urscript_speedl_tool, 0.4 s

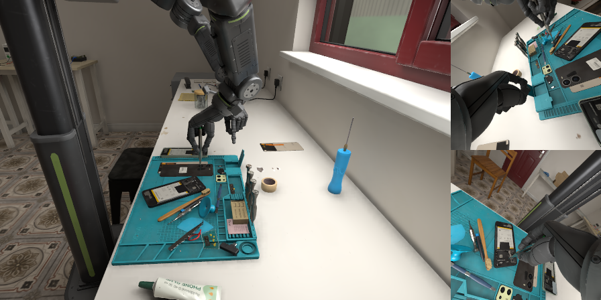R -58 297 596, -3 100 -3, -100 -3 9, 3, tips 12 32 105, 20 47 105, 5 47 105, -8 35 52, -18 33 47. L 26 338 781, -6 100 -1, -38 -1 92, 0, tips 28 -65 79, 24 -89 104, 5 -33 54, -8 -32 49, -18 -31 46. Base. Camera 1180, 1 45 89, 100 -2 0

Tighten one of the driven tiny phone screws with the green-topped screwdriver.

speedl(in_tool([-0.073, 0.029, 0.068, 0.04, 0.03, -1.24]), a=5) # right
rq_move(255) # right
set_thumb([0.000, 0.000, 0.000]) # right
set_index([0.000, 0.000, 0.000]) # right
set_middle([0.000, 0.000, 0.000]) # right
set_ring([0.000, 0.000, 0.000]) # right
set_little([0.000, 0.000, 0.000]) # right
speedl(in_tool([0.000, 0.000, 0.000, 0.00, 0.00, 0.00]), a=5) # left
rq_move(255) # left
set_thumb([0.000, 0.000, 0.000]) # left
set_index([0.000, 0.000, 0.000]) # left
set_middle([0.000, 0.000, 0.000]) # left
set_ring([0.000, 0.000, 0.000]) # left
set_little([0.000, 0.000, 0.000]) # left
set_base([0.000, 0.000, 0.000])
